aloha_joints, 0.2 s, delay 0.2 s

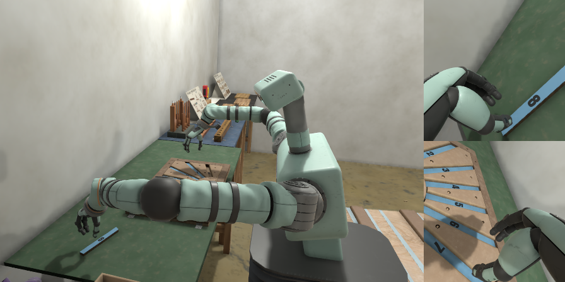R joints 52 97 -38 84 142 -70 -25, 543 -465 123, 0 0 -100, 76 65 0, 49, tips 12 9 104, 18 71 105, 3 70 105. L joints 108 53 -104 75 97 -42 48, 703 170 54, 0 0 -100, -96 28 0, 26, tips 13 -20 104, 18 -59 105, 3 -59 105. Torso joints 145. Base. Camera 184 867 638, 19 -93 -32, -98 -21 4
[1.881, 0.928, -1.808, 1.307, 1.691, -0.730, 0.837, 0.32, 0.013, -0.020, 0.104, 0.018, -0.059, 0.105, 0.003, -0.059, 0.105, 0.910, 1.696, -0.666, 1.458, 2.487, -1.216, -0.430, 0.61, 0.012, 0.009, 0.104, 0.018, 0.071, 0.105, 0.003, 0.070, 0.105, 0.145, 0.000, 0.000, 0.000]

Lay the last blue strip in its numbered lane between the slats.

[1.838, 0.892, -1.850, 1.280, 1.627, -0.648, 0.857, 0.31, 0.013, -0.022, 0.104, 0.018, -0.058, 0.105, 0.003, -0.058, 0.105, 0.910, 1.697, -0.666, 1.458, 2.487, -1.216, -0.431, 0.61, 0.012, 0.009, 0.104, 0.018, 0.071, 0.105, 0.003, 0.071, 0.105, 0.145, 0.000, 0.000, 0.000]
